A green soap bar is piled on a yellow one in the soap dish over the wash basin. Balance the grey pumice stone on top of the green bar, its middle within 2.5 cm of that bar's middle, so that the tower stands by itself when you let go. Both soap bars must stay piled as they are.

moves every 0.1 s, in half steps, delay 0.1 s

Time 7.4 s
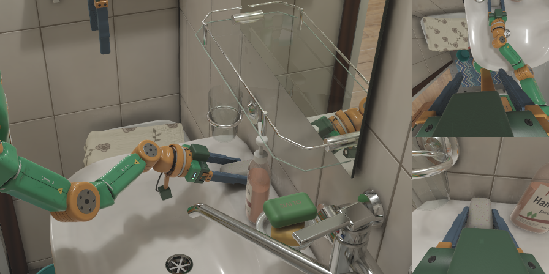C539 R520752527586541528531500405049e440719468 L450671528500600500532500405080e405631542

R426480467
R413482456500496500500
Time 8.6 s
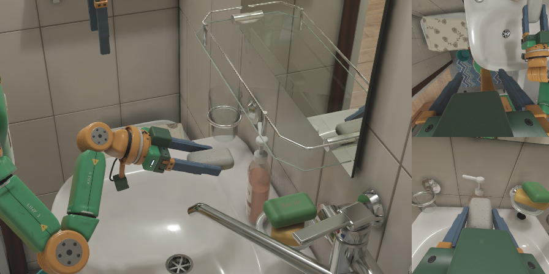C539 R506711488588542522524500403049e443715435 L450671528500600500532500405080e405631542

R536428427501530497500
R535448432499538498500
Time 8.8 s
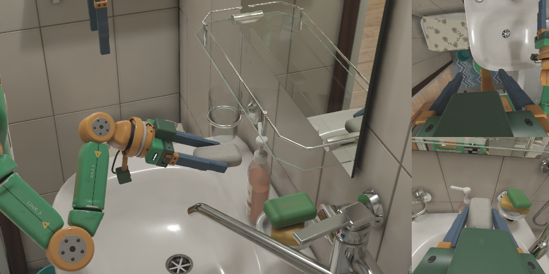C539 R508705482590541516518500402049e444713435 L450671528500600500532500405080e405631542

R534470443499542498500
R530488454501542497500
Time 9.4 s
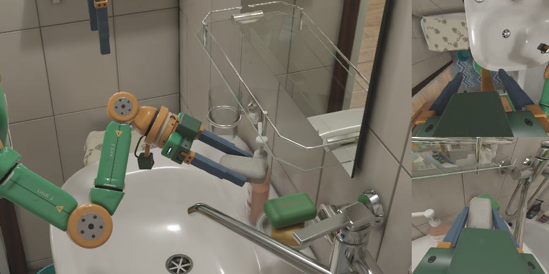C539 R519701467588541478476500403049e451708443 L450671528500600500532500405080e405631542

R510500483499520498500
hold
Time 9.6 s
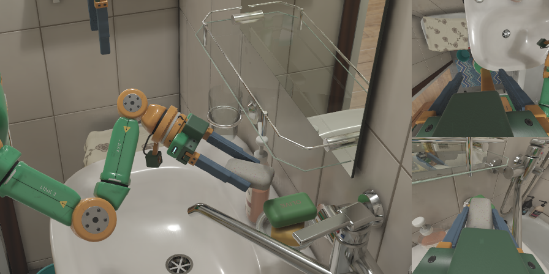C539 R521701465586541469467499406049e453707445 L450671528500600500532500405080e405631542

R499498498
hold
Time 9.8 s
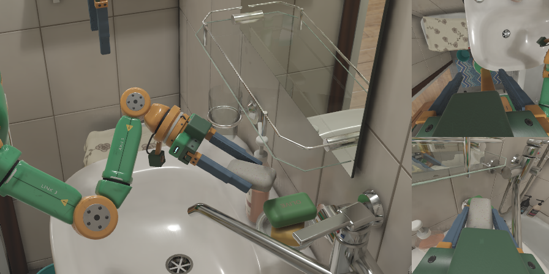C539 R521701464586540468465499406049e453707446 L450671528500600500532500405080e405631542

hold
R515504494
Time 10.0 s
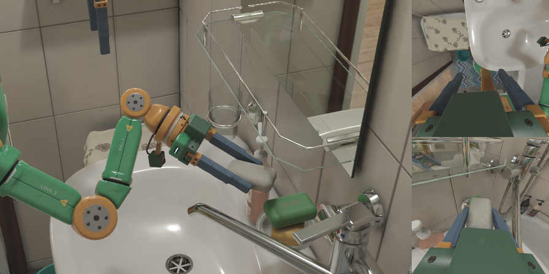C539 R521701464586540468465499406049e453707446 L450671528500600500532500405080e405631542

R536508486502502499500e505490491
R547508482
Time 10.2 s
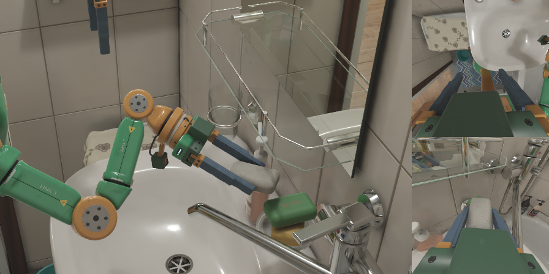C539 R523702463585541467465499406049e453706446 L450671528500600500532500405080e405631542

R549510478
R548508479500498500500
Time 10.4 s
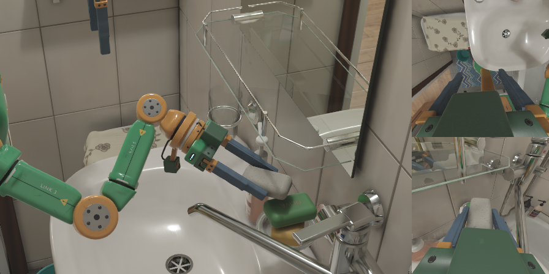C539 R529703461585541467464500407049e454705445 L450671528500600500532500405080e405631542

R540508482
R531510486502498499500
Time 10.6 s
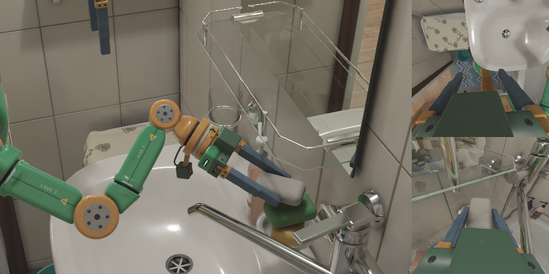C539 R534704459585541467464500407049e454704445 L450671528500600500532500405080e405631542

R522512490502500499500
R511514495
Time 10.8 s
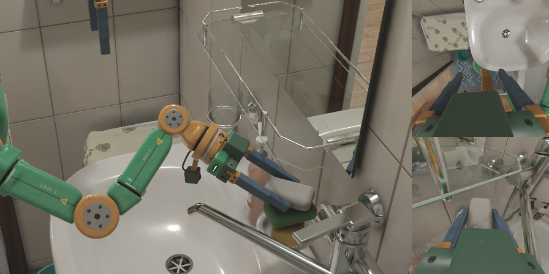C539 R538706457585541468464500407049e454704444 L450671528500600500532500405080e405631542

R502512499
hold
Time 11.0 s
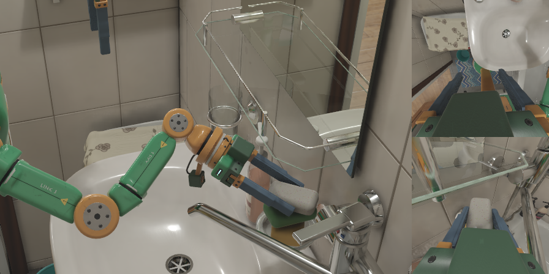C539 R539707457585541467464500407049e454704445 L450671528500600500532500405080e405631542

hold
R496500502
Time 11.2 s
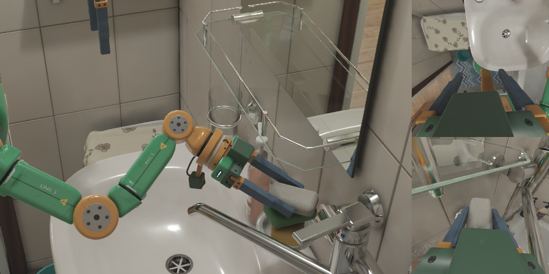C539 R539708457585541468464500407049e454704444 L450671528500600500532500405080e405631542

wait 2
R495500504
hold
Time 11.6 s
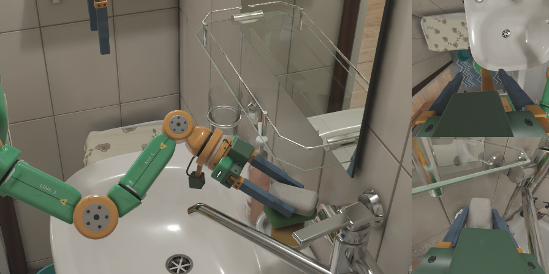C539 R539708457585541467464500407049e454704444 L450671528500600500532500405080e405631542

hold
hold
R496500502500500500531
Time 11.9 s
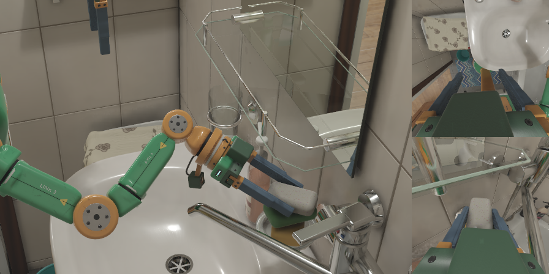C539 R539708457585541467464500407049e454704445 L450671528500600500532500405080e405631542

hold
hold
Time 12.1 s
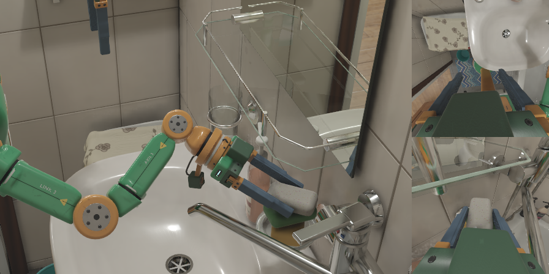C539 R539708457585541467464500407074e454704445 L450671528500600500532500405080e405631542

hold
R487496506
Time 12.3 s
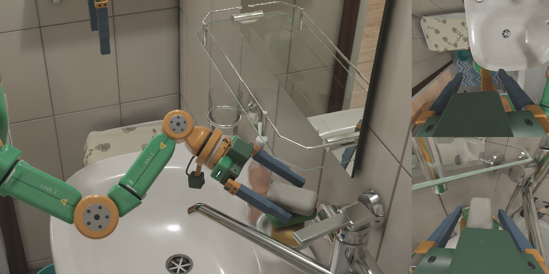C539 R539708457585541467464500407080e454704445 L450671528500600500532500405080e405631542

R470494511
R451490517
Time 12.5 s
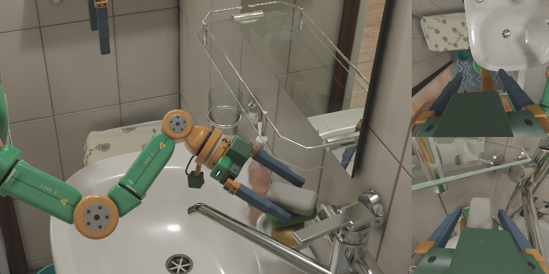C539 R538708457585541467464500407080e454704445 L450671528500600500532500405080e405631542

R436488524499498498500
R426486531498494496500
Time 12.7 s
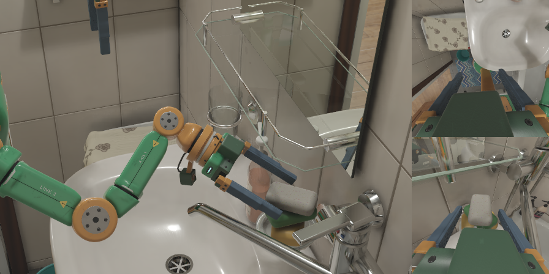C539 R533707459585541468464500407080e453706444 L450671528500600500532500405080e405631542

R422486532496492491500
R428486530495490489500
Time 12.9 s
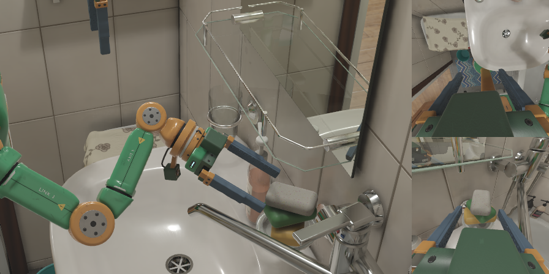C539 R526705462586540469466501406080e452708443 L450671528500600500532500405080e405631542

R441490526497488488500
R460494518498490490500
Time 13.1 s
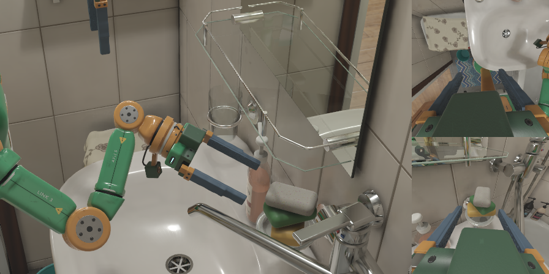C539 R518704465589535472470500405080e450710442 L450671528500600500532500405080e405631542

hold
R495498502
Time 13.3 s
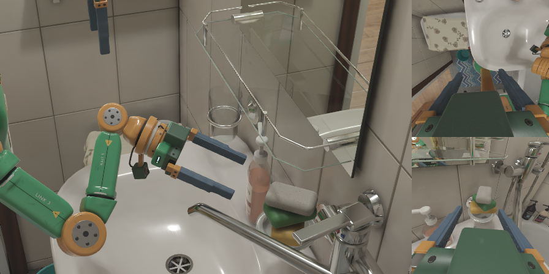C539 R514703467592532476474501403080e448712441 L450671528500600500532500405080e405631542

hold
hold
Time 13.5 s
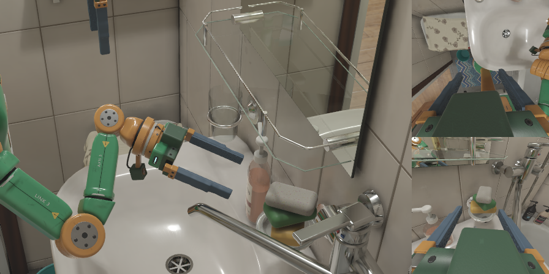C539 R513703467592531476474501403080e448712441 L450671528500600500532500405080e405631542

hold
hold
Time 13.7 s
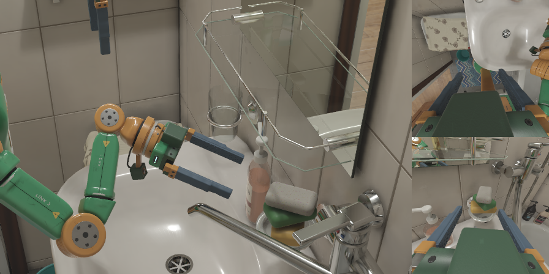C539 R513703468592531476474501403080e448712441 L450671528500600500532500405080e405631542

hold
R498498501
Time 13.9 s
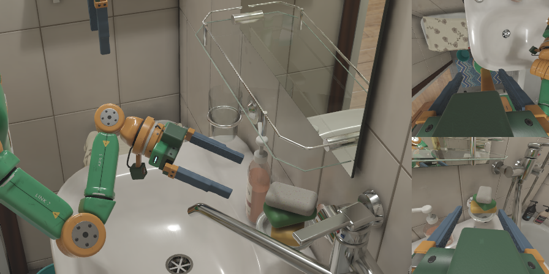C539 R513703467592531476474501403080e448712441 L450671528500600500532500405080e405631542

hold
hold
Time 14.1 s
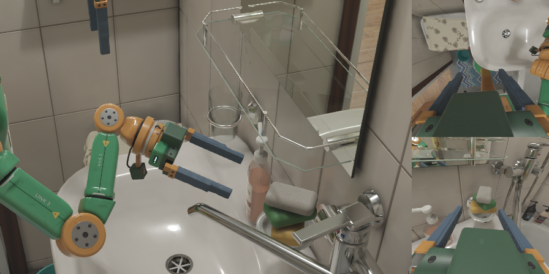C539 R513703467592531476474501403080e448712441 L450671528500600500532500405080e405631542

hold
hold
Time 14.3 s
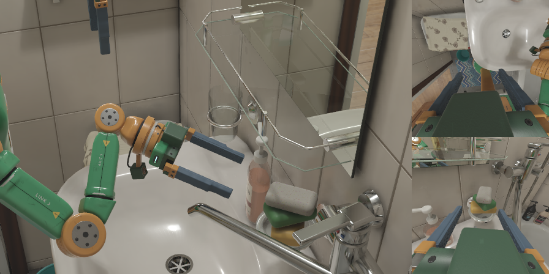C539 R513703467592531476474501403080e448712441 L450671528500600500532500405080e405631542

done
